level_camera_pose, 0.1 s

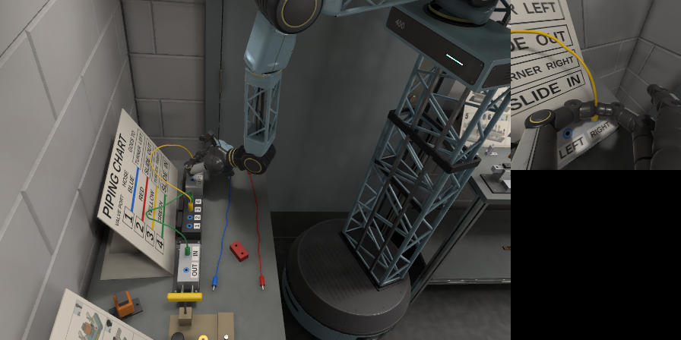R -136 876 957, -77 50 40, 47 0 88, 0, tips 0 -10 157, 30 96 176, 0 6 158, -30 99 175. Camera 955, 6 68 73, 100 -9 0
R466719489423550540547500588000t500500500i500500500m500500500r500500500

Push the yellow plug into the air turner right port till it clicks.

R467718489423550541547500588000t500492500i500522487m500508500r500516490
